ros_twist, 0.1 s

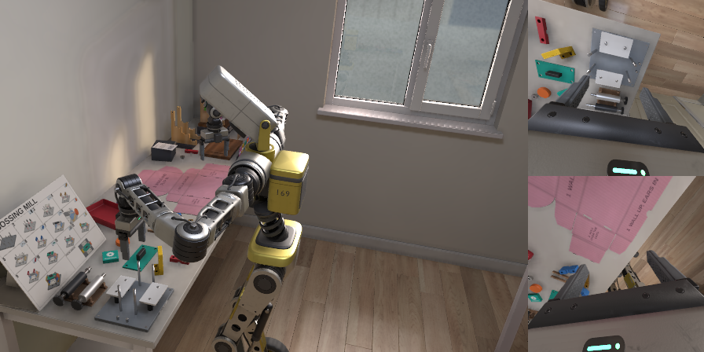R 330 -370 231, -1 0 -100, -71 -70 1, 104. L 330 370 232, 0 0 -100, 1 100 0, 90. Base. Camera -282 1430 1072, 19 -88 -44, -97 -24 6

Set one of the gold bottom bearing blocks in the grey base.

right_twist: {linear: {x: 0.000, y: 0.000, z: 0.000}, angular: {x: 0.00, y: 0.00, z: 0.00}}
right_gripper: {position: 0.104}
left_twist: {linear: {x: 0.015, y: -0.102, z: -0.031}, angular: {x: 0.00, y: 0.00, z: 0.09}}
left_gripper: {position: 0.090}
cmd_vel: {linear: {x: 0.000, y: 0.000}, angular: {z: 0.00}}
